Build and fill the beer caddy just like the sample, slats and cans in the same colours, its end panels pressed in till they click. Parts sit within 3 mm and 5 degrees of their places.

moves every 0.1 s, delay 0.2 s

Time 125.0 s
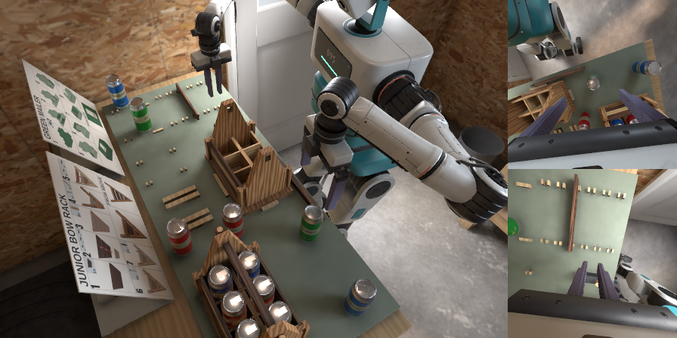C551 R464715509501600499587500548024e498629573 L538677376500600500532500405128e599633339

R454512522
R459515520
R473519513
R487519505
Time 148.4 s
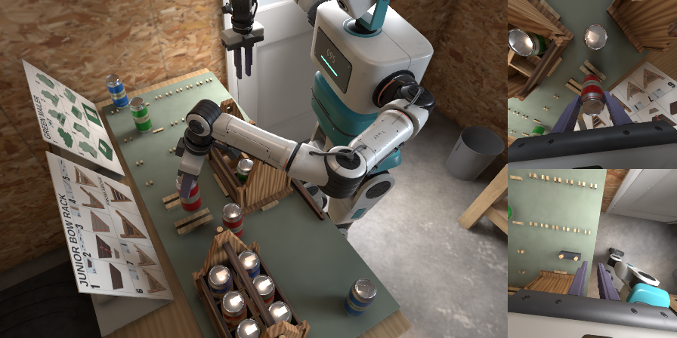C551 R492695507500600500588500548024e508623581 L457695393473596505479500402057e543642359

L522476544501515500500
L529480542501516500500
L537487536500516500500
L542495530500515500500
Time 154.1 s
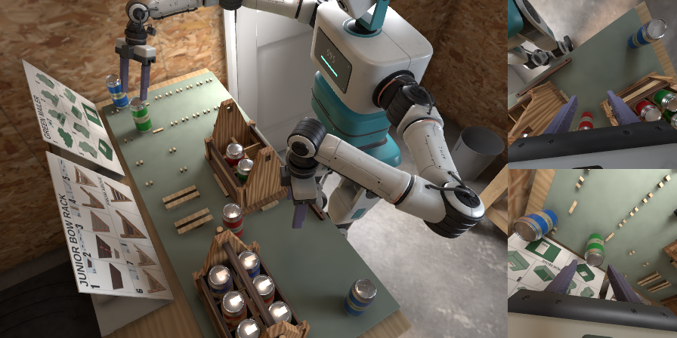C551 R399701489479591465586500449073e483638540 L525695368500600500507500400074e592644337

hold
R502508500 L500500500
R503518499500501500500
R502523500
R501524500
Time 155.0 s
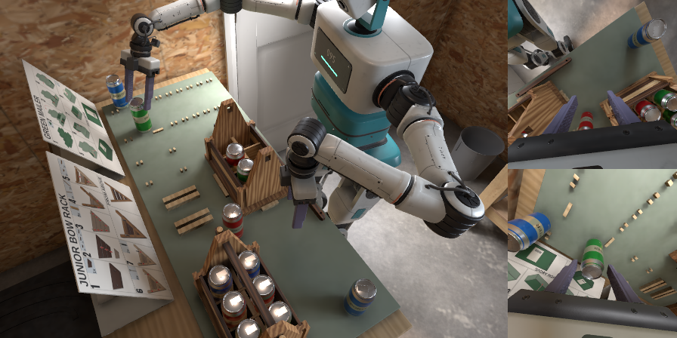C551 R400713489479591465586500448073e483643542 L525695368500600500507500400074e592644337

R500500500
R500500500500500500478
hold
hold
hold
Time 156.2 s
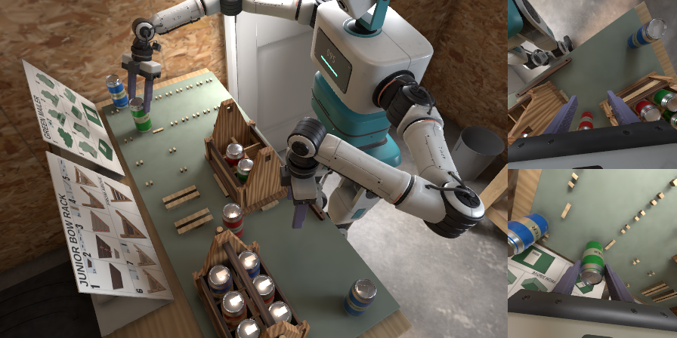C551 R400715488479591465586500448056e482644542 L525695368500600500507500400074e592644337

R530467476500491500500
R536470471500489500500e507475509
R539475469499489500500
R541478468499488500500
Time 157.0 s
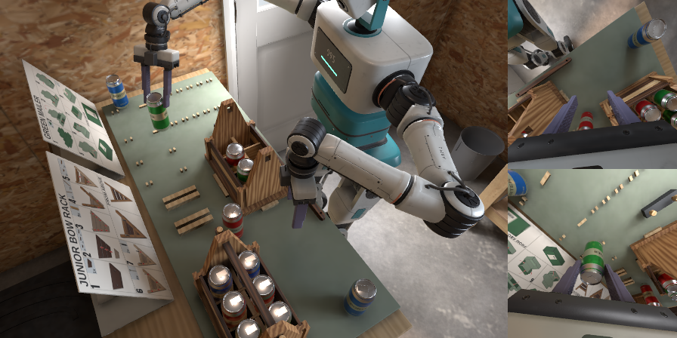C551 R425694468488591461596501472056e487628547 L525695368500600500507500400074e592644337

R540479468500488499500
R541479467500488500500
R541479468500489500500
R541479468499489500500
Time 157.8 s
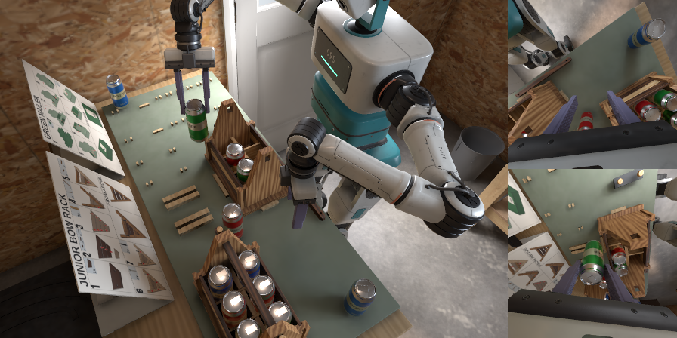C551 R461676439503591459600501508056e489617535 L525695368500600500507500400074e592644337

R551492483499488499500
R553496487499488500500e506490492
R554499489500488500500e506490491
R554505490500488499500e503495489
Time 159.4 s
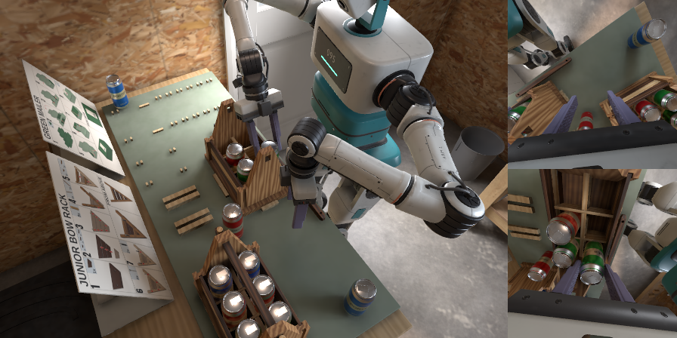C551 R512703423520591464588500548056e488620518 L525695368500600500507500400074e592644337

R500502500
hold
hold
R499500500
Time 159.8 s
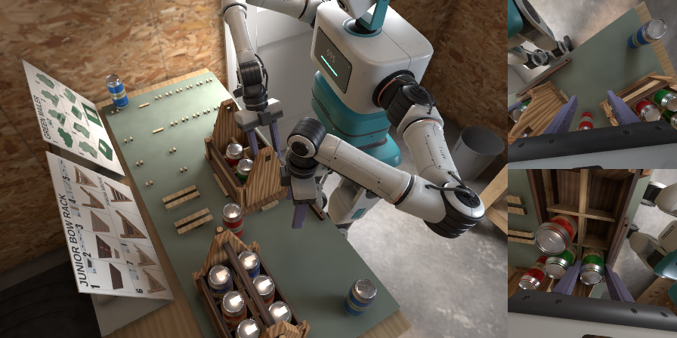C551 R512710423520591465587500549056e487623517 L525695368500600500507500400074e592644337

hold
R499501501
R499502501
hold
R500501500500500500510
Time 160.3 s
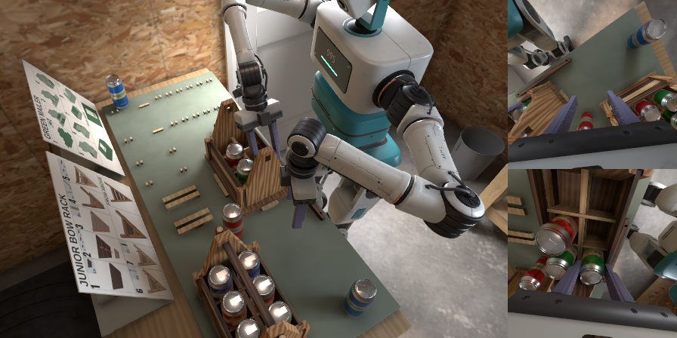C551 R511710423520591465587500549056e487624517 L525695368500600500507500400074e592644337

R500501500500500500508
hold
hold
hold
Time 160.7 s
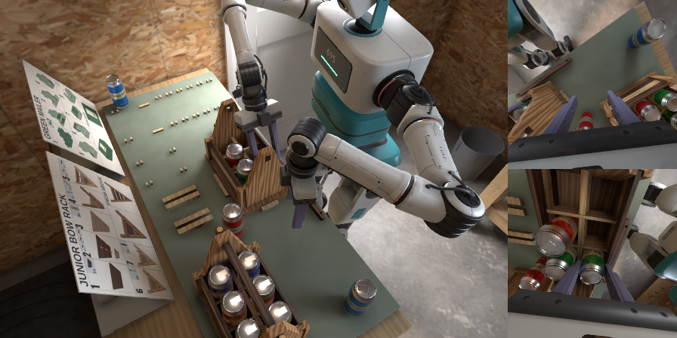C551 R511711423520591464587500549060e487624517 L525695368500600500507500400074e592644337

hold
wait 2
R500489500 L488500502500502500500
R500477502 L475500505500505500500
R496467509501500501500 L463500508500507500500
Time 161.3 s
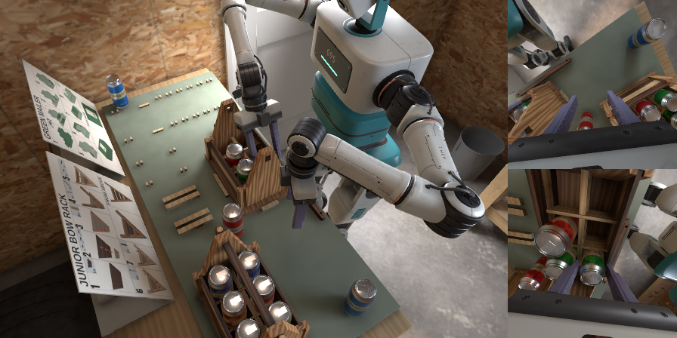C551 R511711423520591464587500549064e487624517 L525695368500600500507500400074e592644337

R492462518503500502500 L455500510500508500500
R489461526504500502500 L451501512500509500500e454493513
R487463532505500502500 L449501512500510501500
R485466535506500503500 L450503511500510501500
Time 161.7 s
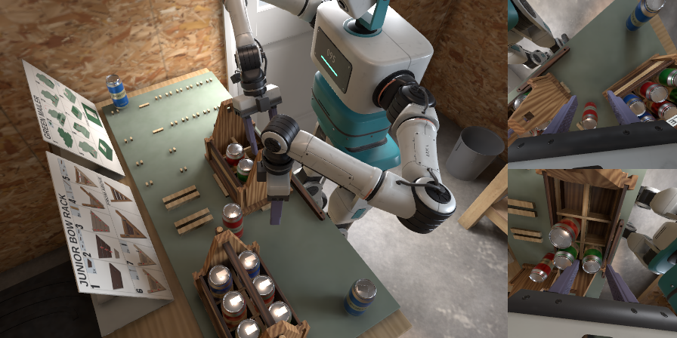C551 R509697427518592466587501549064e489617523 L510695371501600500497500400074e576643340

R484470537507500503500 L456508510500508501500
R483476541507500503500 L471513506499505501500
R481482545507500504500 L486516502499503501500
R481491547506500503500 L495511501
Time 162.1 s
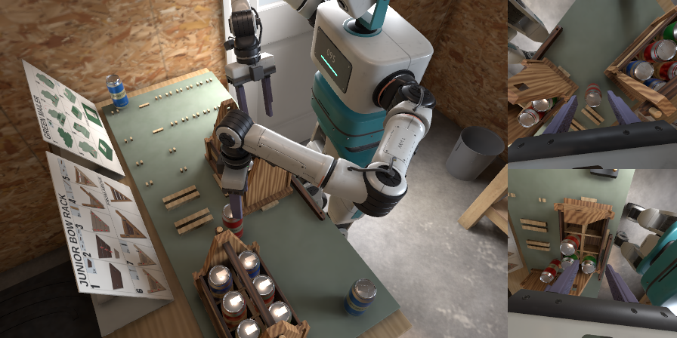C551 R503682443514595474587500549064e492610535 L489696377501600501483501401074e557641348

R480498548506500503500
R479503548507500503500
R479505548507500503500
R479506548506500503500
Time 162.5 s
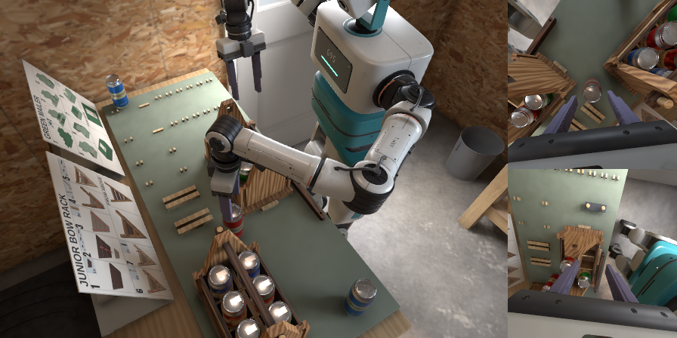C551 R495677463509598482587501548064e496610550 L485701377501600500481500402074e554643350

R479506548506500504500
R480509548507500504500e511508527 L500500500
R481513546507500503500e510510524
R484521537505500502500e507513520
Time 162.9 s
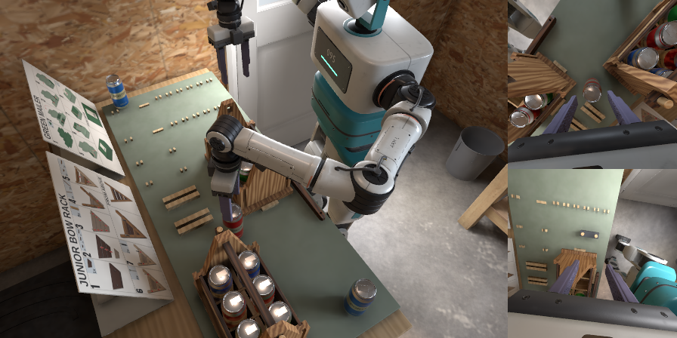C551 R486679485504599491587501548064e499614564 L485701377500600500481500402074e554643350

R488530526504500502500
R493529514503500502500
R498522504
R500512500
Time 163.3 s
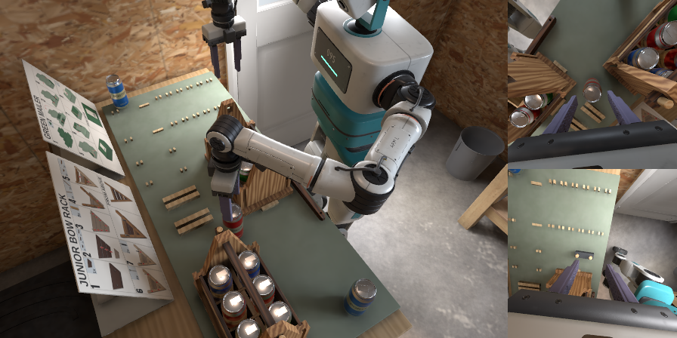C551 R479689502501600498587500548064e503620574 L485701377500600500481500402074e554643350

hold
hold
hold
L500509500
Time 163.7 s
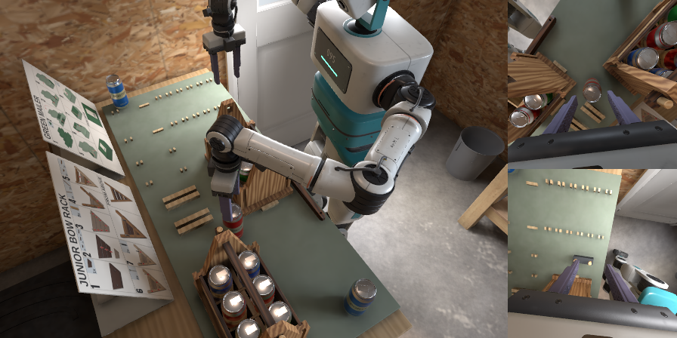C551 R478695503500600499587500549064e502622574 L485701377500600500481500402074e554643350

L501519500
L501524500
L500523500
L500522500
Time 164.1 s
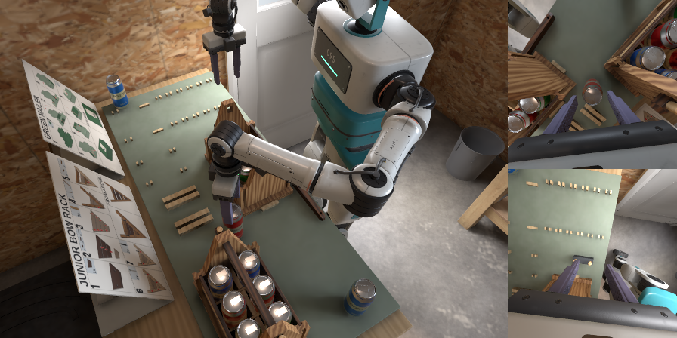C551 R478695503500600499587500549064e502622574 L485706377500600500481500402074e554645350

L500518500
L500510500
L500503500
hold
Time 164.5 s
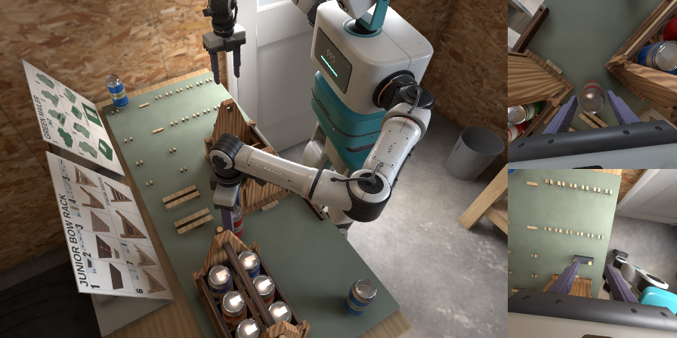C551 R478695503500600499587500549064e502622574 L485715377500600500481500402074e555649349

L500500500500500500477
hold
hold
hold
hold
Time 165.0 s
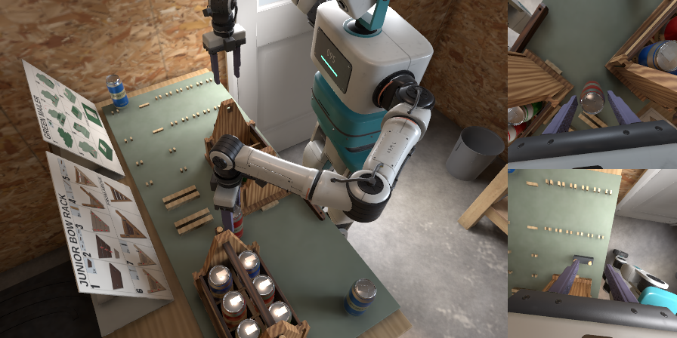C551 R478695503500600499587500549064e502622574 L485715377500600500481500402072e555649349

hold
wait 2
L500487500500501500500
L500473500500502500500
L499459501500503501500e498480502
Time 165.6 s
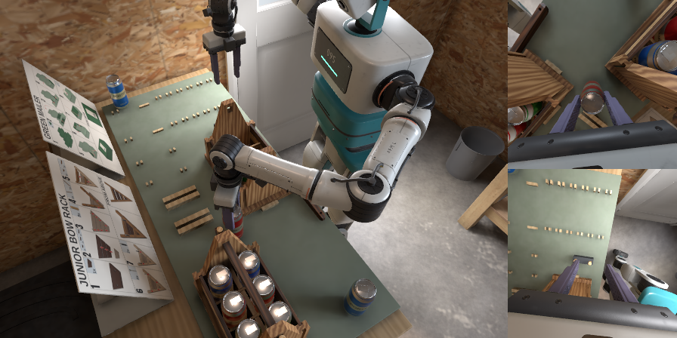C551 R478695503500600499587500549064e502622574 L486715377501600500481500402056e555649349

L500450501500505500500
L500445501500506500500
L499448503500505500500
L497458508500505500500
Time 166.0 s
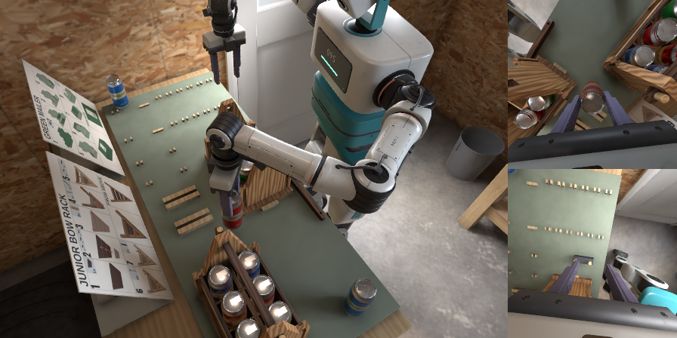C551 R478695503500600500587500549064e502622574 L485696377500600500475500403056e554642350

L495469512500505500500e484505511
L495475514500504500500e479520513
L494480520500504500500e480509515
L490485534500507500500e481491519
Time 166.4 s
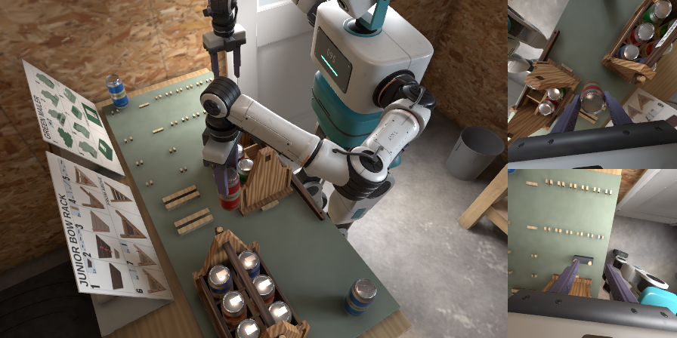C551 R478695503500600500587500549064e502622574 L484679382500600500467500406056e550637354

L491489546500509500500e484479520
L500493552500509500500e492474516
L511494552500509501500e497474512
R501500500 L521496549500508500500e499481509
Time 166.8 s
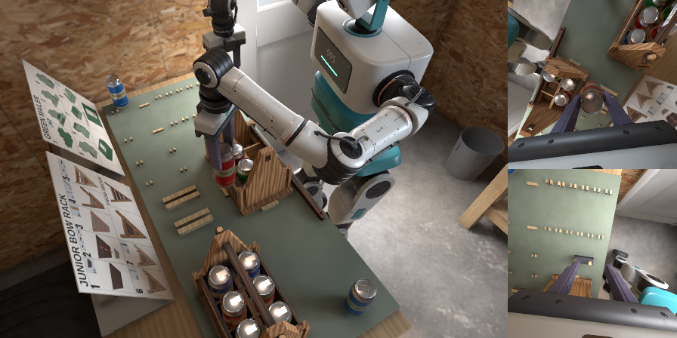C551 R478695503500600500587500549064e502622574 L481673398501600500457500410056e541636362

L526496547500508500500e497490508
L528497546501508500500e495494509
L529500545501508500500e494495510
L529506544501508499500e491497513
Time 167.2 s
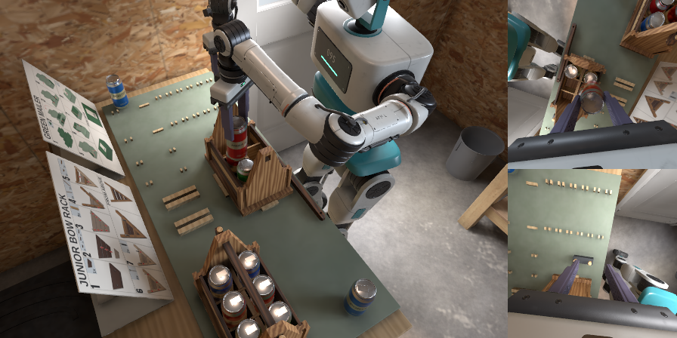C551 R478695503500600500587500549064e502622574 L490672420500600499445499416056e539627367

L525515537500508499500
L515527523500506499500
L507533511501503499500
L502532503501501500500
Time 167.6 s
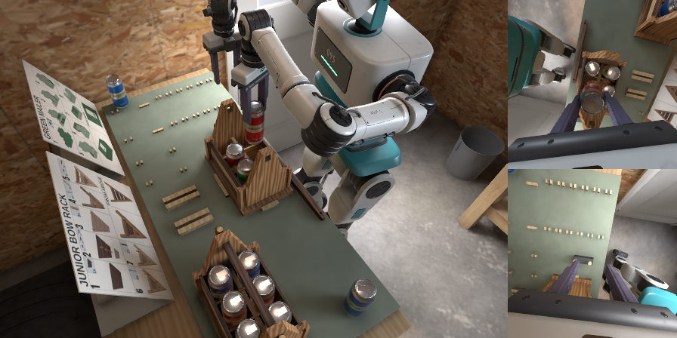C551 R478695503500600499587500549064e502622574 L502676437500600499436499423056e536626372

L500529500
L501528500
L501530500
L500534499
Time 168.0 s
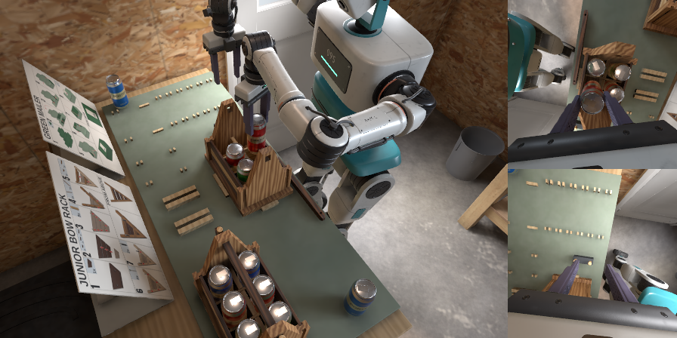C551 R478695503500600499587500549064e502622574 L503691438500600500434500424056e534634371

L500534500e499515498
L500529500e499512499
L500520500e499509500
L500509500
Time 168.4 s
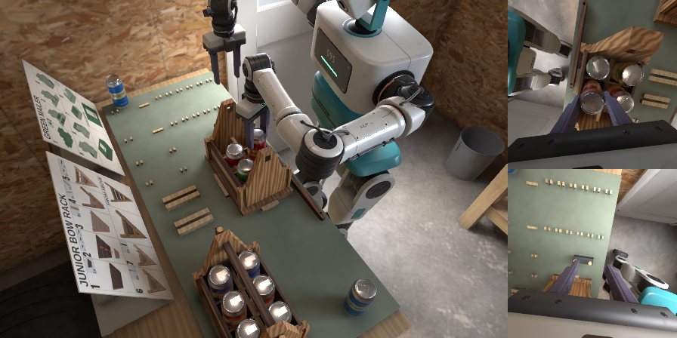C551 R478695503500600499587500549064e502622574 L503706438500600500434500424056e534641370

hold
hold
hold
hold
L501499498
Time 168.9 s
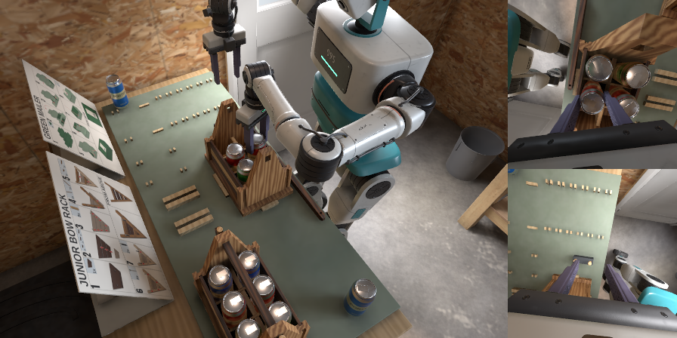C551 R478695503500600499587500549064e502622574 L503710439500600500434500424056e533644370

L502500498
L502501499
L501502499
L500502500
L500501500500500500510
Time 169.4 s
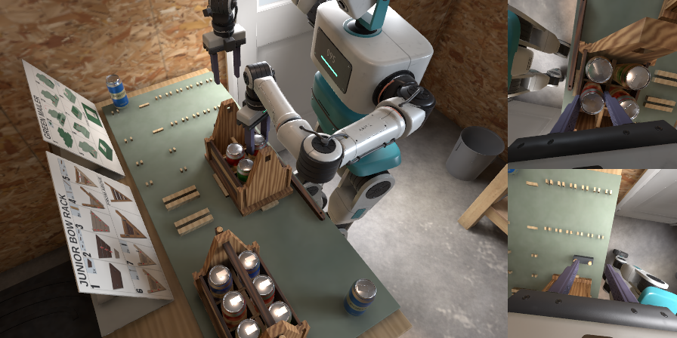C551 R478695503500600499587500549064e502622574 L503710438500600500434500424056e534644369

L500501500500500500508
hold
hold
hold
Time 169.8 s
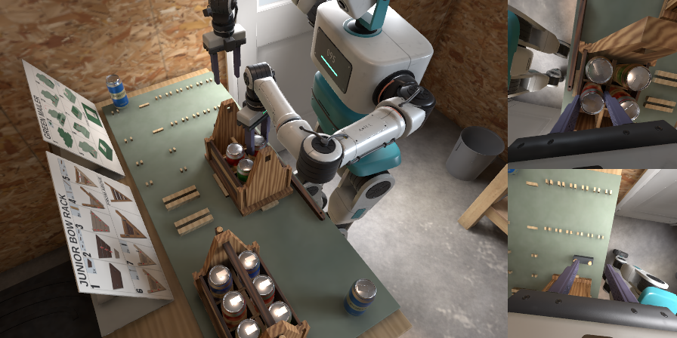C551 R478695503500600499587500549064e502622574 L503711438500600500435500424056e534644369

hold
hold
hold
R500490500 L500488500
R500479500 L500474500
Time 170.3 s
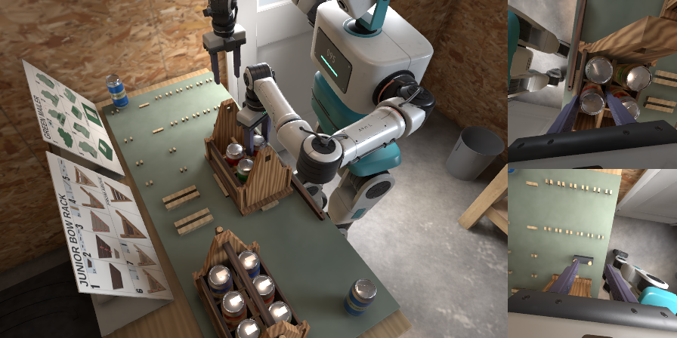C551 R478695503500600499587500549064e502622574 L503711438500600500434500424064e534644369

R500470500 L500461500
R500466500 L500453500
R500471500 L500450500
R500480500 L500452500
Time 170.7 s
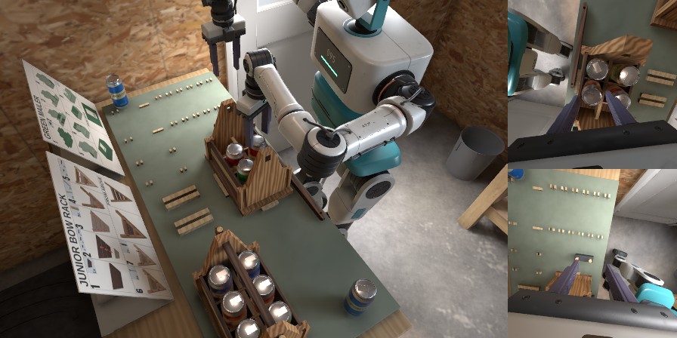C551 R478685503500600499587500548064e503620574 L503698438500600500435500424064e534639369

R500490500 L500462500
R500497500 L500474501e502484505
R500500500 L500487501
hold
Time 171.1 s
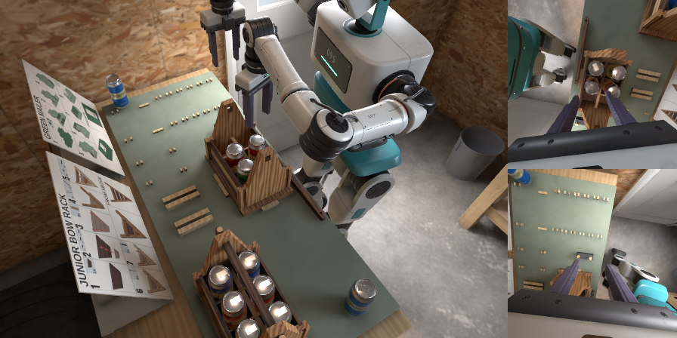C551 R478677503500600499587500549064e504617573 L503679438500600500434500424064e535629372

hold
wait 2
B500500501
B500500509
B500500523
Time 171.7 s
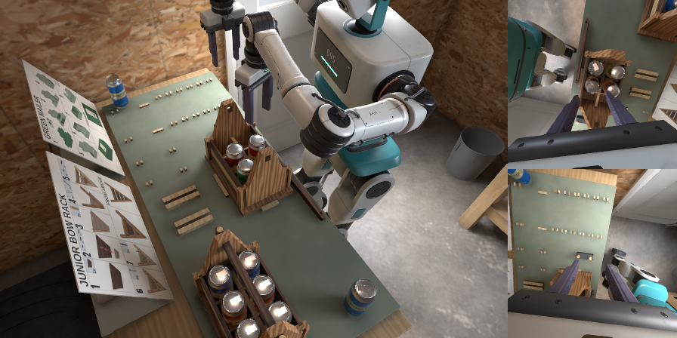C551 R478677503500600499587500549064e504617573 L503677438500600500435500424064e536627372

R500500499 B500500538
L501500498 B500500551
R500500498 B500500561
B500500566
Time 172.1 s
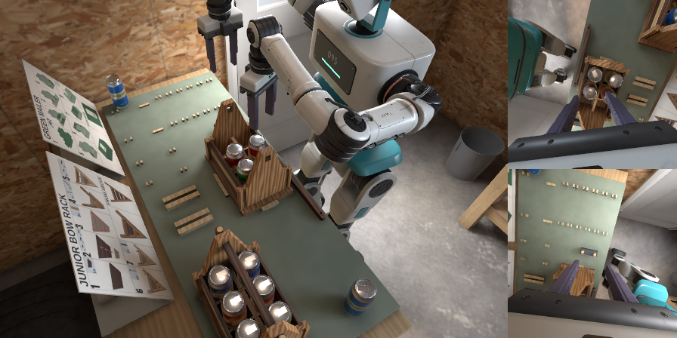C551 R476677493500600499583500556064e498617568 L507677431500600500441500419064e542627369

B500500567
L500500500 B500500564
B500500558
B500500547
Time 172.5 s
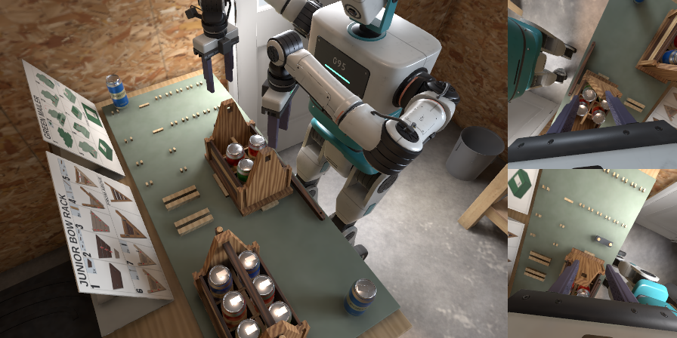C551 R475677469500600500570500572064e482617547 L518677415500600500459500409064e565627362

B500500533
R499500501 B500500517
R499500502 L499500501
hold
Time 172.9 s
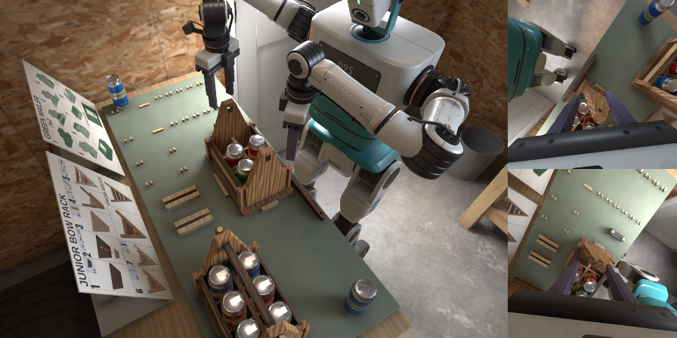C551 R477677454500600500560500580064e472617530 L527677406500600500471500404064e582627359

hold
L500500500
hold
hold
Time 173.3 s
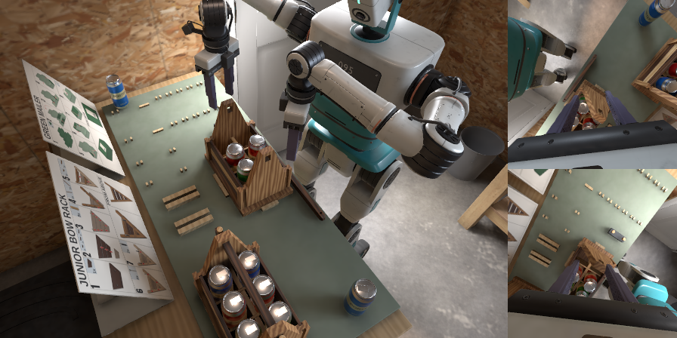C551 R477677455500600500560500580064e472617530 L527677406500600500471500404064e583627359

hold
R490502506501499501508 L509500494
R478504514502499502500 L519500487
R468505520502499503500 L528500480
R460506525502498504500 L535500476
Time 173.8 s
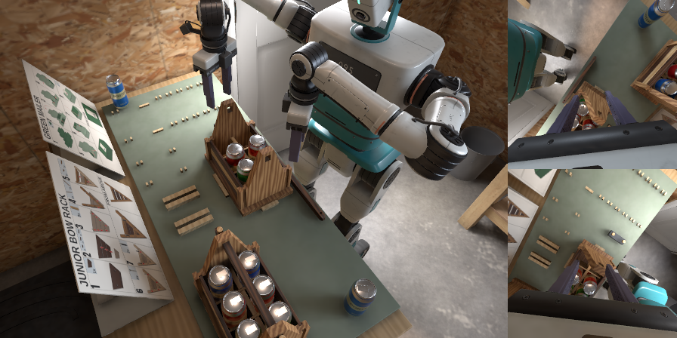C551 R474678457499600501559500581066e472617530 L529677404500600500471500404064e584627358

R456507528503497504500 L539500474
R455508529503498505500 L540500472e547506486
R455508528503498505500e503509515 L540500472
R454507528503498505500 L540500473
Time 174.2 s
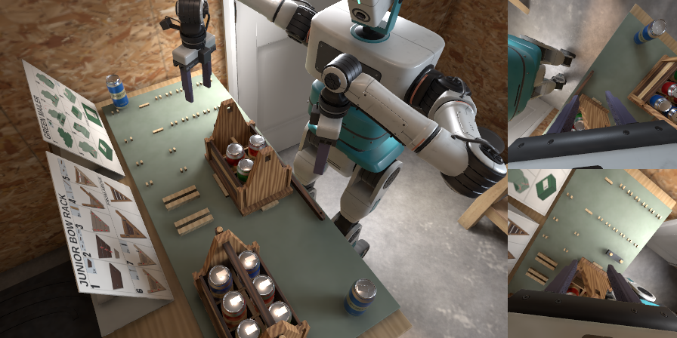C551 R456681468494600504557500582072e471624538 L545677393500600500471500404064e600631351

R454507528503498505500 L539500473
R454508528504497505500 L536500475
R454507528503497506500 L528500481
R454507528503498506500 L519500487
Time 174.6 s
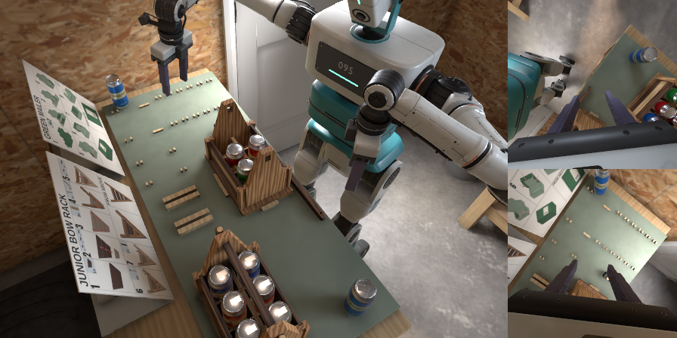C551 R436684481488599508554500584072e472628544 L562677381499600500471500404064e622635347

R454507529503498506500e501503504 L509500493
R454507528503497505500 L502500498
R454507528503497505500 L500500500
R454507528503498506500
